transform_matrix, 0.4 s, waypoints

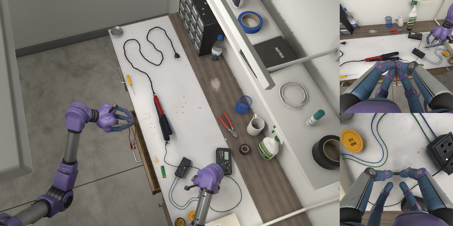R 556 -414 832, 0 0 -100, 99 -14 0, 33, tips 0 -26 179, 27 0 179, 0 26 179, -27 0 179. L 691 26 1089, 40 -70 -59, -41 -71 57, 0, tips 0 8 179, 9 -2 180, -1 -11 181, -10 -1 180. Camera 178 -304 2380, 43 11 -90, 31 -95 3
right matrix: 0.136 0.991 0.002 0.556 0.991 -0.136 0.001 -0.414 0.001 0.002 -1.000 0.832; gripper: 0.033; thumb: 0.000 -0.026 0.179; index: 0.027 0.000 0.179; middle: 0.000 0.026 0.179; ring: -0.027 0.000 0.179
left matrix: 0.822 -0.406 0.400 0.691 -0.012 -0.715 -0.699 0.026 0.570 0.569 -0.592 1.089; gripper: 0.000; thumb: 0.000 0.008 0.179; index: 0.009 -0.002 0.180; middle: -0.001 -0.011 0.181; ring: -0.010 -0.001 0.180

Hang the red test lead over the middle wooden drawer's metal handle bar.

right matrix: 0.136 0.991 0.006 0.556 0.991 -0.136 0.006 -0.414 0.007 0.006 -1.000 0.832; index: 0.026 0.000 0.178
left matrix: 0.822 -0.406 0.401 0.683 -0.012 -0.714 -0.700 0.033 0.570 0.570 -0.592 1.054; thumb: 0.000 -0.008 0.169; index: -0.014 0.000 0.164; middle: 0.000 0.014 0.164; ring: 0.014 0.000 0.164
